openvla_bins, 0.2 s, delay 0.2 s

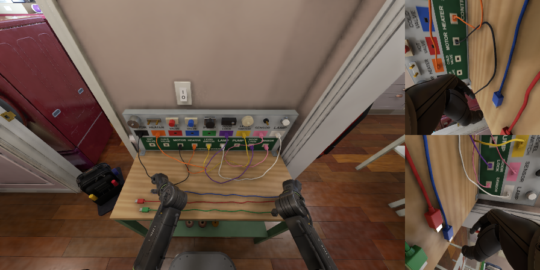R 412 254 596, 76 46 46, 0 -71 71, 16, tips 12 19 104, 13 59 105, 5 37 62, -8 34 55, -18 33 50. L -220 233 617, -76 45 47, -2 71 -71, 15, tips 12 -20 104, 13 -59 105, 6 -37 63, -8 -33 55, -17 -32 50. Base. Head 0 45. Camera 1462, 0 -71 -71

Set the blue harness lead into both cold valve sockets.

128 128 128 128 128 128 50 128 128 128 128 128 128 128 128 128 128 128 128 128 128 128 128 128 129 128 128 128 49 128 128 128 128 128 128 128 128 128 128 128 128 128 128 128 128 128 128 128 128
